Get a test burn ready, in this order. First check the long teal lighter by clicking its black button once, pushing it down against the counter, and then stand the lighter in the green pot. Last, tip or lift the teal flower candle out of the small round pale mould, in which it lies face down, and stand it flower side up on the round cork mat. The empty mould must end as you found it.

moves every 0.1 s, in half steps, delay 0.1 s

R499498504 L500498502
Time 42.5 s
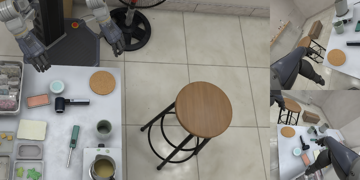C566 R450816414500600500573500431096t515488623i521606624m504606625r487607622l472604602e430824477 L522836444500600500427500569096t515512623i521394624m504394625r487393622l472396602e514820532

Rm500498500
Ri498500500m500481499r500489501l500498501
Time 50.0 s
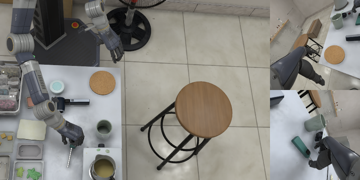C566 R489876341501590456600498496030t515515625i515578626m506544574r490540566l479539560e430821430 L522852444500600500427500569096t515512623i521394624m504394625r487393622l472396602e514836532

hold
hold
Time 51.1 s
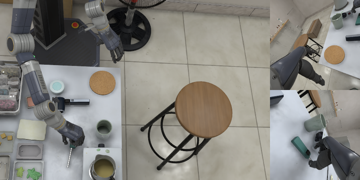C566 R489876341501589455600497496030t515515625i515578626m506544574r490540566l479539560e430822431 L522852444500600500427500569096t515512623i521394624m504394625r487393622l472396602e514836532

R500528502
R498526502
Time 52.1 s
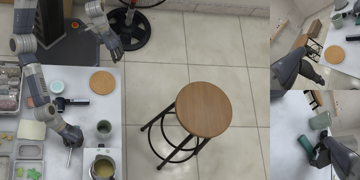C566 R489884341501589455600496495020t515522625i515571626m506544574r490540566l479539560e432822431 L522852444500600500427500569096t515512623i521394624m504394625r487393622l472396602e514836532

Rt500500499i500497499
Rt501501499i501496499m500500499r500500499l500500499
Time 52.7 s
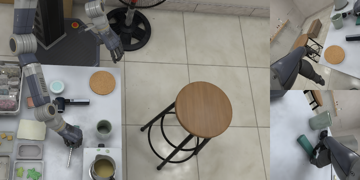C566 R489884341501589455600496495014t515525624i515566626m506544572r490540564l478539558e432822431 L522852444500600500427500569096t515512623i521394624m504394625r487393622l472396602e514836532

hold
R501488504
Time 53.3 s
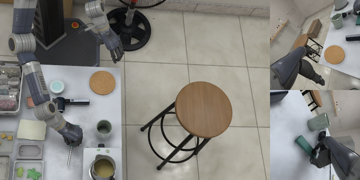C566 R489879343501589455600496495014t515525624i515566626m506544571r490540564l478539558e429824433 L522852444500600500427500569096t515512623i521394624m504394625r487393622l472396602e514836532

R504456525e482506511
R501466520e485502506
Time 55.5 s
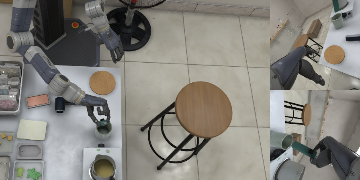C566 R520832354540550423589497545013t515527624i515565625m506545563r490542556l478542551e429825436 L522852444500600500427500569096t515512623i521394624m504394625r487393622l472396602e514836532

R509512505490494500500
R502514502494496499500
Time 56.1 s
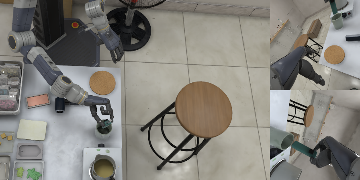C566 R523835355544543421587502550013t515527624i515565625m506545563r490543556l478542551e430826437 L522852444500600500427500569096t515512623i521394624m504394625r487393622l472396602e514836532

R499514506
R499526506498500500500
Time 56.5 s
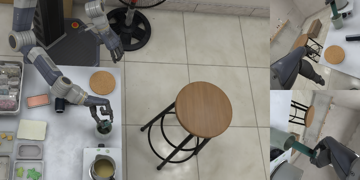C566 R523838355544542421587502550013t515527624i515565625m506545563r490543556l478542551e430827439 L522852444500600500427500569096t515512623i521394624m504394625r487393622l472396602e514836532

R499552508
R499554508
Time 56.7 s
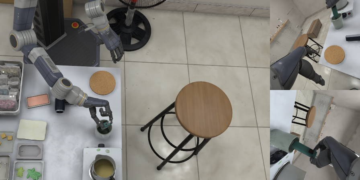C566 R523845356544541421587502550013t515527624i515565625m506545563r490543556l478542551e431829442 L522852444500600500427500569096t515512623i521394624m504394625r487393622l472396602e514836532

R499554506
R499548506
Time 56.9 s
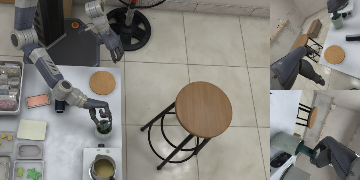C566 R523850356545541421587502550013t515527624i515565625m506545563r490543556l478542551e431830443 L522852444500600500427500569096t515512623i521394624m504394625r487393622l472396602e514836532

R499540506
R499528506
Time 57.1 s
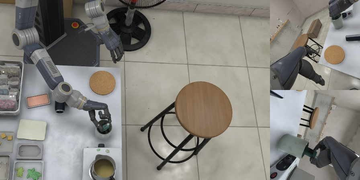C566 R523856356544541421587502550013t515527624i515565625m506545563r490543556l478542551e432831444 L522852444500600500427500569096t515512623i521394624m504394625r487393622l472396602e514836532

R499516504
R500506502
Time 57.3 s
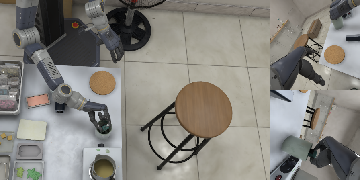C566 R522860357545541421587502550013t515527624i515565625m506545563r490543556l478542551e433831445 L522852444500600500427500569096t515512623i521394624m504394625r487393622l472396602e514836532

hold
hold
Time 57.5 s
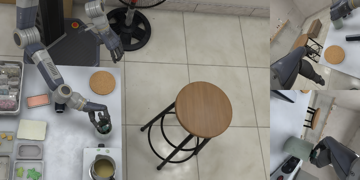C566 R522861357544541421587502550013t515527624i515565625m506545563r490543556l478542551e433831445 L522852444500600500427500569096t515512623i521394624m504394625r487393622l472396602e514836532

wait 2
R501496504
hold
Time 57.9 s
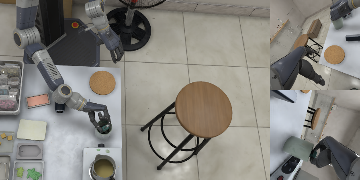C566 R523861357544541421587502550013t515527624i515565625m506545563r490543556l478542551e433831445 L522852444500600500427500569096t515512623i521394624m504394625r487393622l472396602e514836532

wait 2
R499496504t500504499i501496499
Rt501500500i500499500
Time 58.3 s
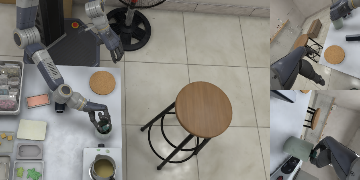C566 R523861357544541421587502550013t515527624i515565625m506545563r490543556l478542551e433831445 L522852444500600500427500569096t515512623i521394624m504394625r487393622l472396602e514836532

R497496504t500499500i500502500
R497496506t500497500i500503500
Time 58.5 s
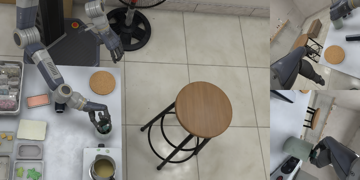C566 R523860357544541421587502550014t515526624i515566625m506545563r490543556l478542551e433831445 L522852444500600500427500569096t515512623i521394624m504394625r487393622l472396602e514836532

Rt500496500i500504500
Rt500492500i500508500m500499503r500499502l500499501
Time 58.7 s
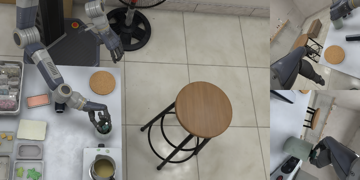C566 R522860357545541421587502550016t516525624i515567625m506545563r490543556l478542551e433832445 L522852444500600500427500569096t515512623i521394624m504394625r487393622l472396602e514836532

R497496504t500488500i500514500m500499507r500497503l500500503
R497496506m500498507r500498506l500499504
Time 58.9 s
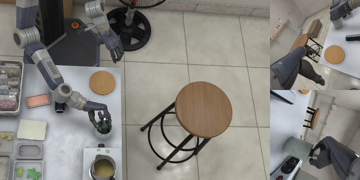C566 R522860357545541421587502550021t516521624i515571625m506545563r490542556l478542551e433832445 L522852444500600500427500569096t515512623i521394624m504394625r487393622l472396602e514836532

R496492512m500500506r500499504l501497504
R491488519m500500505r500500503l501498505e488506512
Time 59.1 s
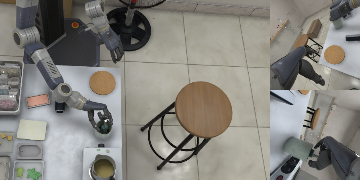C566 R522860358544542421587502550033t515513624i515580625m506543569r490540560l478541554e433832446 L522852444500600500427500569096t515512623i521394624m504394625r487393622l472396602e514836532

R483480530r500500502e482510526
R480474541r500500502e484514538
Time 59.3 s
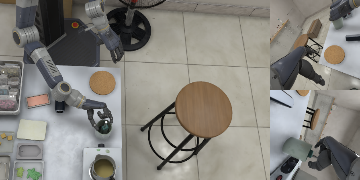C566 R521858360544542421587502550036t515511624i515582625m506543573r490540562l479539557e430833449 L522852444500600500427500569096t515512623i521394624m504394625r487393622l472396602e514836532

R477472545r500500502l500500502
R477474543r500500502
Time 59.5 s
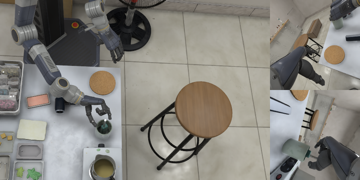C566 R519856364544541421587502550037t515511624i515582625m506543574r490540563l479539558e429834452 L522852444500600500427500569096t515512623i521394624m504394625r487393622l472396602e514836532

R485480534r500500502
R491486521
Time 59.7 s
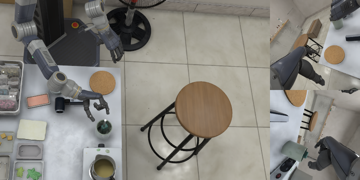C566 R516853368544541420587502550037t516511624i515582625m506543574r490540565l478539560e429836457 L522852444500600500427500569096t515512623i521394624m504394625r487393622l472396602e514836532

R494492511
hold
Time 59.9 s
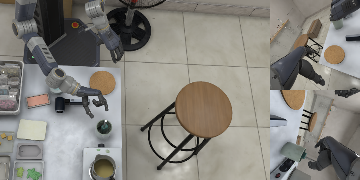C566 R515852371544541421587502550037t516511624i515582625m506543574r490540566l478539560e429837460 L522852444500600500427500569096t515512623i521394624m504394625r487393622l472396602e514836532

hold
hold
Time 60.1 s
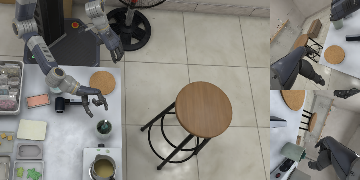C566 R515852371544541421587502550037t516511624i515582625m506543574r490540566l478539560e429837461 L522852444500600500427500569096t515512623i521394624m504394625r487393622l472396602e514836532

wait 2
R502500502
hold
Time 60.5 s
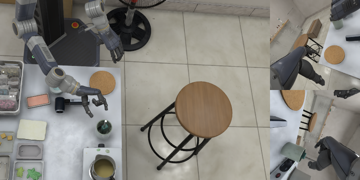C566 R515852371544542421587502550037t516511624i515582625m506543574r490540566l478539560e429837460 L522852444500600500427500569096t515512623i521394624m504394625r487393622l472396602e514836532

hold
hold
R498488502498500498500t500492500i500509500 L494500499498504498500t500496501i500505501m500505500r500505500l500503502
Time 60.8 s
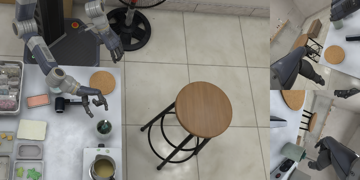C566 R515852371544542421587502550037t516511624i515582625m506543574r490540566l478539560e429837460 L522852444500600500427500569096t515512623i521394624m504394625r487393622l472396602e514836532

R498476500498498498500t500485500i500515500 L487502494499510496500
R496460497499496496500 L476504486499516494500t500496501i500506501m500505500r500505500l500503502
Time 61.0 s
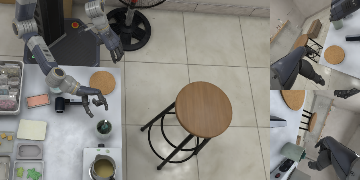C566 R515851371545541420587502550039t515510624i515584626m506543574r490540566l478539560e429837460 L521852444501600500428501570096t515511623i521396625m504395625r487394622l472396603e514836532

R497444495499496492500 L466506481497522491500t500495500i500504500m500505500r500505500l500504502
R495432495500496490500 L459506476496528489500t500490502i500504501m500502500
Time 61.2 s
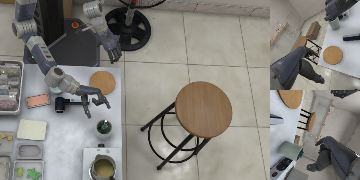C566 R514847370547540421586501551056t515499625i515596626m506543574r490540566l478539560e428836459 L519852442503600500432502574094t515508624i521400625m504399625r488398622l472399604e513836532

R495422495498494490500 L456508473496532487500t500497500i500501500m500503500l500502501
R495418493498494490500 L456508473494534485500t500492501i500504500m500503500
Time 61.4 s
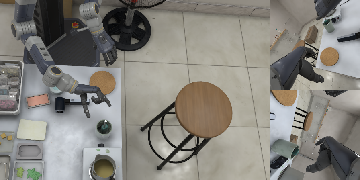C566 R514840370549538422585497552059t515496624i515597625m506543574r490540566l478539560e428836457 L515853439507600498441506580086t515503625i521403626m504401625r488402622l472401605e513836531

R495418493497494491500e486484461 L456508473494534485500t500503499i500498499m500501500
R497428495499494492500e485484463 L455508475494534487500i500498499
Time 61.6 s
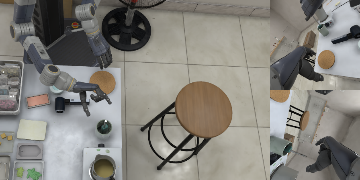C566 R513830369552535422584494554059t515496624i515597625m506543574r490540566l478539560e427835454 L510854435513599495452510587082t515501625i521404626m504403625r488402622l472402605e513836531

R497440495499496492500e492486472 L457506477494534487500i500498500
R498456498499498494500 L461506480492534485500
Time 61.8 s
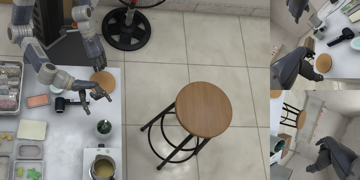C566 R513822368555533424582492556059t515496624i515597625m506543574r490540566l478539560e425833450 L505855432517598491465514593084t515502625i521403625m504403625r488402622l472402606e513836531

R500470502499498496500 L463508480492534485500
R500484502 L462508482492532485500
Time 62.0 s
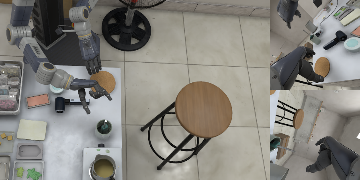C566 R513817367557532424582490557059t515496624i515597625m506543574r490540566l478539560e425831447 L501856429522597486479518596086t515504624i521403625m504403625r488402622l472402606e513836531

L462506482492532485500
L464506482492532485500
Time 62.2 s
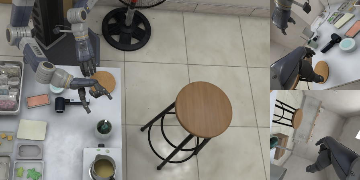C566 R513815367557531424581490557059t515496624i515597625m506543574r490540566l478539560e425831447 L497857426525595481492522597086t515504624i521403626m504403625r488402622l472402606e513836531

L466506485490532484500
L468506487490532484500
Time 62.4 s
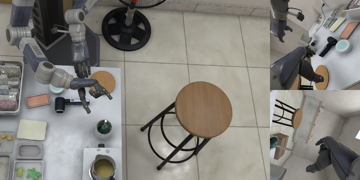C566 R513815367557531424581490557059t515496624i515597625m506543574r490540566l478539560e425831447 L492858423529592473509525596086t515504624i521403626m504403625r488402622l472402606e514836531

L470508487493532483500
L470506487493532483500
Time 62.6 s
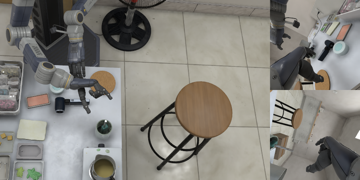C566 R513816367557531424581490557059t515496624i515597625m506543574r490540566l478539560e425831447 L489858422531590468519527594086t515504624i521403626m504403625r488402622l472402606e514836531

L470504487491532482500
L471506490491532482500
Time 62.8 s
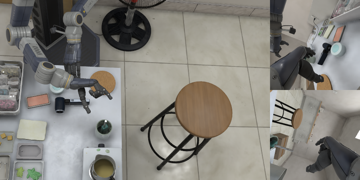C566 R513816367557531424581490557059t515496624i515597625m506543574r490540566l478539560e425831447 L485859419533586460536527589086t515504624i521403626m504403625r488402622l472402606e515835531

L473506490493532483500
L473504492493532483500
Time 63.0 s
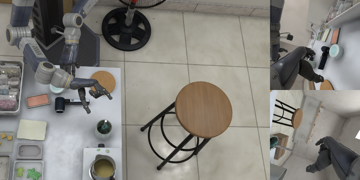C566 R513816367557531424581490557059t515496624i515597625m506543574r490540566l478539560e425831447 L482860418534582453549527583086t515504624i521403626m504403625r488402622l472402606e516835530

L475504492491530482500
L475506492491530482500
